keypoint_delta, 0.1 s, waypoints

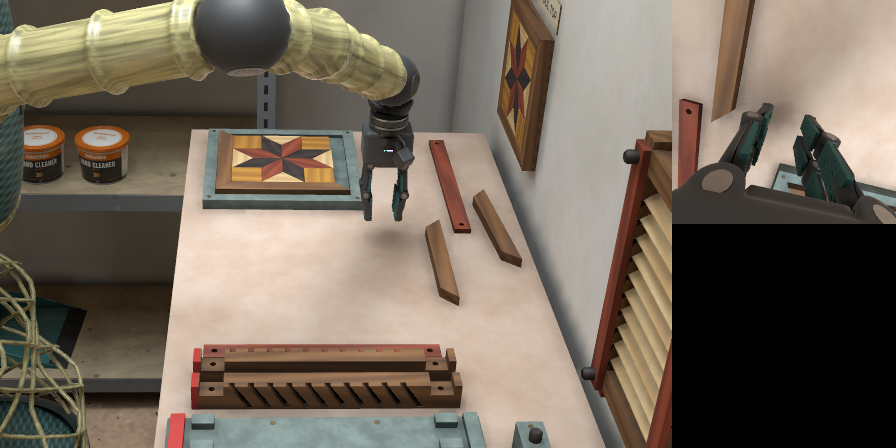R 119 936 1649, 0 100 0, -100 0 -6, 38. Base. Camera 1005, 2 51 86, 100 -4 0

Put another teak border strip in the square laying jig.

R552500454501499499501499500 B500500500
